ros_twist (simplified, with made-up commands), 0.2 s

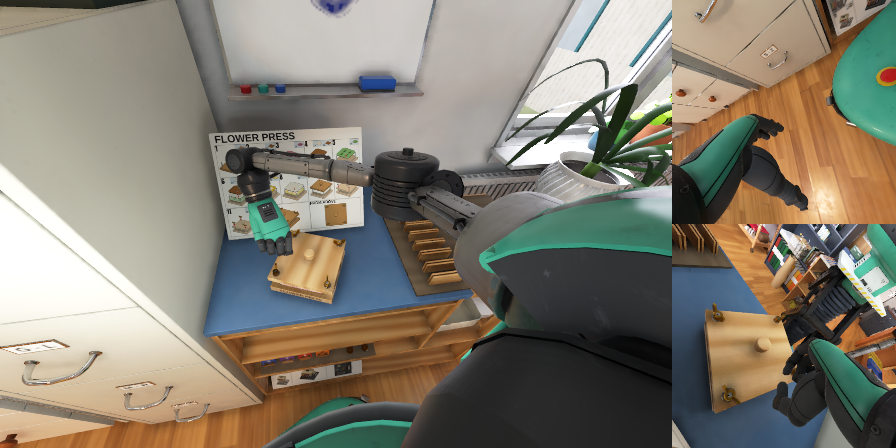R 479 -146 892, 6 2 -100, -100 1 -6, 4, tips 18 33 106, 18 61 108, 6 43 75, -10 40 66, -22 39 60. L 50 374 457, -34 19 -92, -94 -2 34, 96, tips 15 12 123, 21 -106 124, 4 -106 125, -13 -107 122, -28 -104 102. Base. Head -33 43. Camera 97 -45 1367, 57 -40 -72, -54 -84 3

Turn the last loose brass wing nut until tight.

right_twist: {linear: {x: -0.047, y: 0.043, z: 0.005}, angular: {x: 0.02, y: 0.02, z: 0.72}}
right_gripper: {position: 0.004}
right_thumb: {thumb_x: 0.000, thumb_y: 0.000, thumb_z: 0.000}
right_index: {index_x: 0.000, index_y: 0.000, index_z: 0.000}
right_middle: {middle_x: 0.000, middle_y: 0.000, middle_z: 0.000}
right_ring: {ring_x: 0.000, ring_y: 0.000, ring_z: 0.000}
right_little: {little_x: 0.000, little_y: 0.000, little_z: 0.000}
left_twist: {linear: {x: 0.000, y: 0.000, z: 0.000}, angular: {x: 0.00, y: 0.00, z: 0.00}}
left_gripper: {position: 0.096}
left_thumb: {thumb_x: 0.000, thumb_y: 0.000, thumb_z: 0.000}
left_index: {index_x: 0.000, index_y: 0.000, index_z: 0.000}
left_middle: {middle_x: 0.000, middle_y: 0.000, middle_z: 0.000}
left_ring: {ring_x: 0.000, ring_y: 0.000, ring_z: 0.000}
left_little: {little_x: 0.000, little_y: 0.000, little_z: 0.000}
cmd_vel: {linear: {x: 0.000, y: 0.000}, angular: {z: 0.00}}
head: {pan: 0.00, tilt: 0.00}
